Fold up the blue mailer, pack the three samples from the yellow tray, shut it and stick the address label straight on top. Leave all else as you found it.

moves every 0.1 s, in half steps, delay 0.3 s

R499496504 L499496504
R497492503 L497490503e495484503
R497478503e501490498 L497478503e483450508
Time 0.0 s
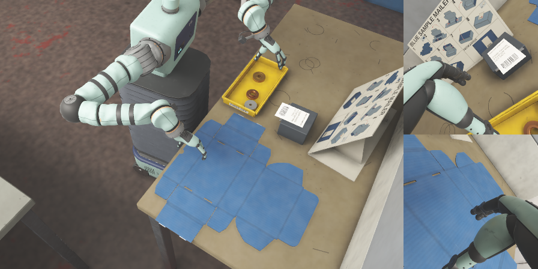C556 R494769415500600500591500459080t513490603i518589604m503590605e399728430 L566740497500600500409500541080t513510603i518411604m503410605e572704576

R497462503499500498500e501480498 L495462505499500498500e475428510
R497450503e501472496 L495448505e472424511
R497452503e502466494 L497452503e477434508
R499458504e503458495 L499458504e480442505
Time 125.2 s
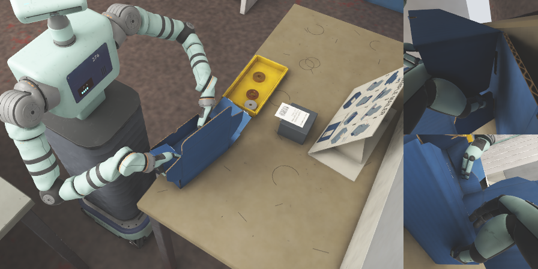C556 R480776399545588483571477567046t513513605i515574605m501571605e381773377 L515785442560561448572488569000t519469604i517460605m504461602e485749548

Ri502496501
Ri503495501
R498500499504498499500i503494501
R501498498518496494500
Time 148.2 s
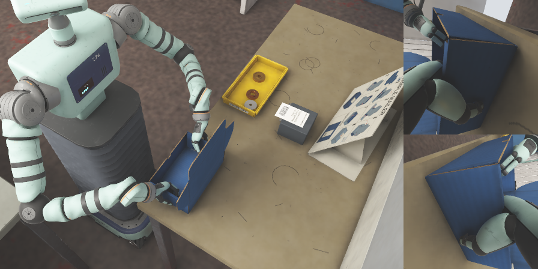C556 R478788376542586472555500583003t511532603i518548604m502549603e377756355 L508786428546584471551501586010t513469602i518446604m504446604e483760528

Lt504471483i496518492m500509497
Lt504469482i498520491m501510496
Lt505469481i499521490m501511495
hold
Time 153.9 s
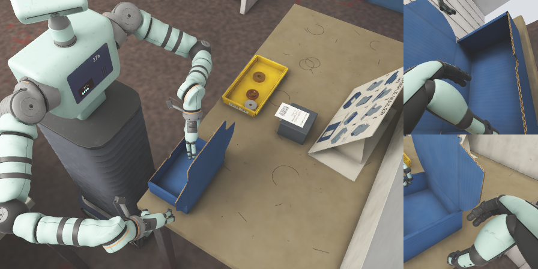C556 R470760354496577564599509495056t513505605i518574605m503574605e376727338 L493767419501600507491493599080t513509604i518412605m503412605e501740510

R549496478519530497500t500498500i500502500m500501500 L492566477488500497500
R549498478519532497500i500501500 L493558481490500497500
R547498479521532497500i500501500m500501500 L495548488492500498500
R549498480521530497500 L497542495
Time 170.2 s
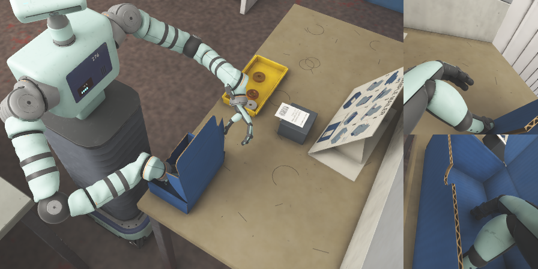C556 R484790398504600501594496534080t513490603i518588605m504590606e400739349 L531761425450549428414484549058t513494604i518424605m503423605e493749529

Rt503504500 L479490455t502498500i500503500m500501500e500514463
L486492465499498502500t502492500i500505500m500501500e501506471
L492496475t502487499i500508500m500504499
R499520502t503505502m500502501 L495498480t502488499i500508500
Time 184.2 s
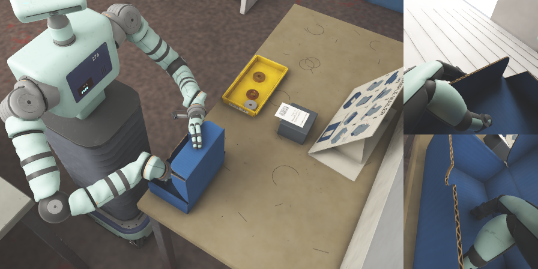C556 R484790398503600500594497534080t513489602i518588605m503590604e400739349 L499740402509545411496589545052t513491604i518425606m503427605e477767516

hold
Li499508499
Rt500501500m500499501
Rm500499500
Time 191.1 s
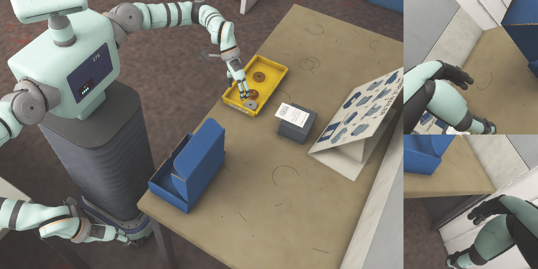C556 R440757331507600499600493496061t513502605i518576606m504577605e345692341 L533735456508599489447513584065t512500605i518422605m503422605e500721546

L514518524501468504500i500499500
L516520527501464504500e495502509
L518518527501464502500e497506505
L518520527503464503500
L518520527503464503500t500501500m500499500
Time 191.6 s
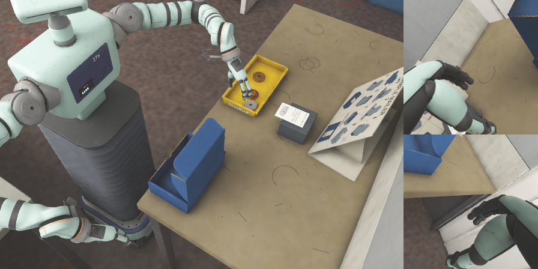C556 R440757331507600500600493496061t513502605i518576606m504577605e345691341 L535737458507599491437512577065t512500605i518422605m503422605e499721547

L518520527503464503500
L516520527501464502500
L516520525501464502500
L518520525503464505500
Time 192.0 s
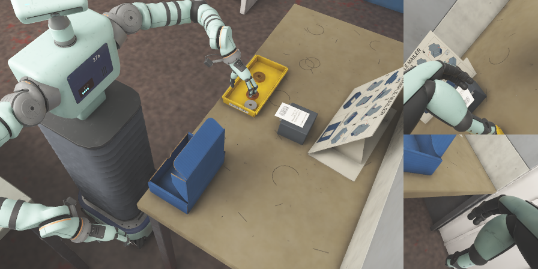C556 R440757332507600499600493496061t513502605i518576606m504577605e345692341 L539742464506600494418508557066t512500605i518421605m503421605e498721549

L518520527503464505500
L518520527503464503500
L516520527503464503500
L516520527501464502500i500499500m500499500
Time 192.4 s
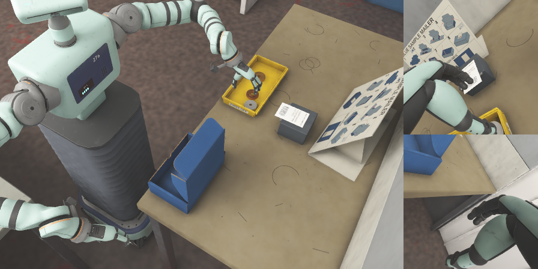C556 R440757332507600499600493496061t513502605i518576606m504577605e345692341 L543746469505600497407506535067t512501604i518421605m503421605e499721548

L519522528501462502500
L522528533503464503500
L530542543501474502500
L534554550501484502500
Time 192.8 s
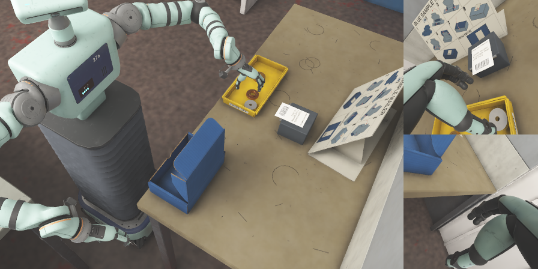C556 R440757331507600499600493496061t513502605i518576606m504577605e345692341 L547751474502600499400502508067t512501604i518421605m503421605e499721547

L521536537502492501500
hold
L499498504
hold
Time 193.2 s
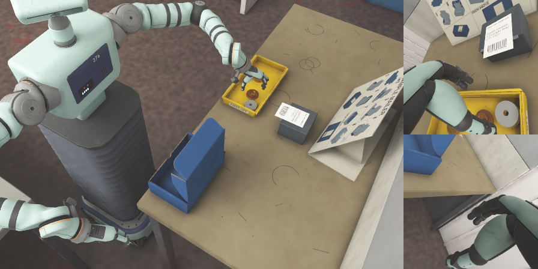C556 R440757331507600500600493496061t513502605i518576606m504577605e345692341 L554761484499600501401499484068t512501604i518420605m503420605e498723548

L496504499500498500500t500498500i500503500m500503500
L494538500500492500500t501496500m500502500
L489572503500488500500t500498500m500502500
L491570504498490499500t500496500i500503500m500502500
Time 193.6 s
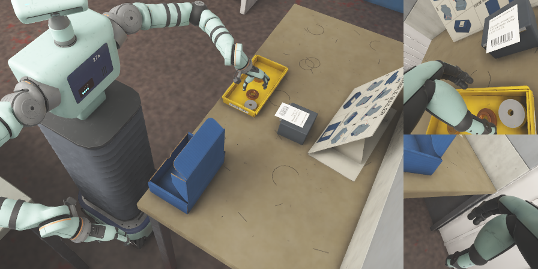C556 R440757332507600499600493496061t513502605i518576606m504577605e345692341 L555763486500600501401500483068t512501604i518420605m503420605e498724548

L495554503t500501500i499500500m500501500
L497544503t500501500
L496542501t500501500i500499500
L498542501
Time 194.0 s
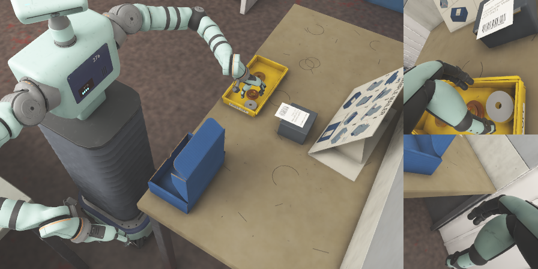C556 R440757331507600499600493496061t513502605i518576606m504577605e345692341 L553775486499600501403499476062t513498605i518424605m503422605e496730547

L499540502
L499524502
hold
L498500501500500500500
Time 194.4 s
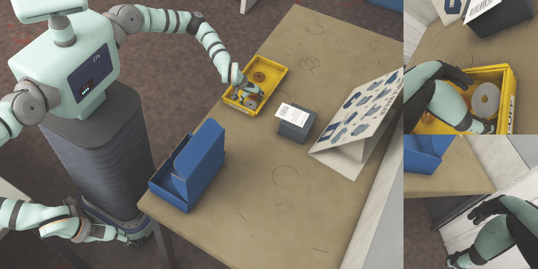C556 R440757332507600499600493496061t513502605i518576606m504577605e345692341 L553786486499600501403500476062t513498605i518423605m503423605e495735546

L498500501t500497500i500503500m500503501
Lt500492500i500509500m500509501
Lt500488500i500513500m500512500
Lt500488500i500511500m500512500
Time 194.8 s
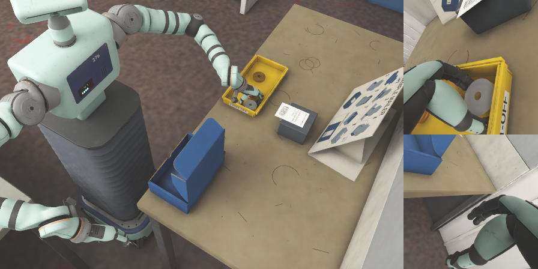C556 R439757331507600500600493496061t513502605i518576606m504577605e345692341 L553789486500600501403500476062t513498605i518423605m503423605e494736545

Lt501500500i500501500m500501500
Lt501494500i500503500m500497500
Lt501488499i500508499m500498500
Lt501484498i500510499m500503499
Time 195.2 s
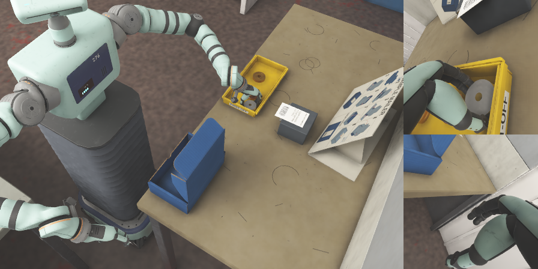C556 R439757331507600500600493496061t513502605i518576606m504577605e345692341 L553788486500600501403500476046t512491605i518432605m503434605e494736545

Lt501485498
Lt501483497i499514498m500505499
hold
hold
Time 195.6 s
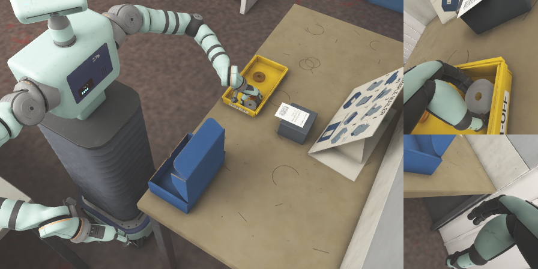C556 R439757331507600500600493496061t513502605i518576606m504577605e345692341 L553788486500600501403500476044t512489605i518432605m503433605e494736545

hold
L499458502
L498414501
L494394498500502500500
L489396493500508500500
L472420480500520500500
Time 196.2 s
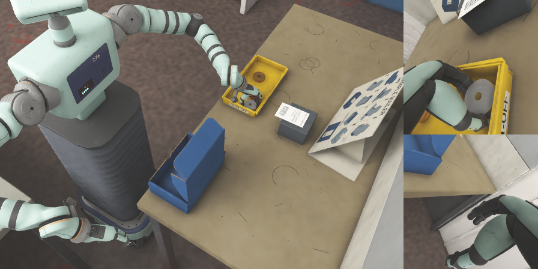C556 R440758331507600500600493496061t513502605i518576606m504577605e345692341 L553785486500600501403500476043t512489604i518432605m503435604e495735546

L457448468499530502500t503483498i500515498
L452472464501534502500
L450488462502536501500
L448494461499536502500
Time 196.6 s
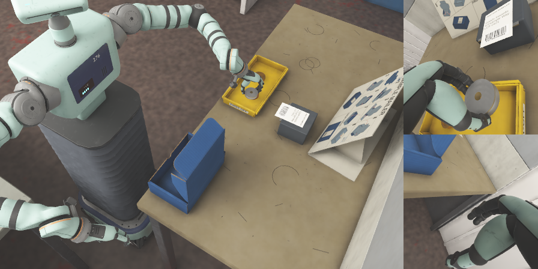C556 R440757332507600499600493496061t513502605i518576606m504577605e345691341 L550766483500600501401501483043t512489604i518432605m503435604e497727548

L448494463499536502500
L448494463499536502500
L448494463498536501500
L448494461498536501500
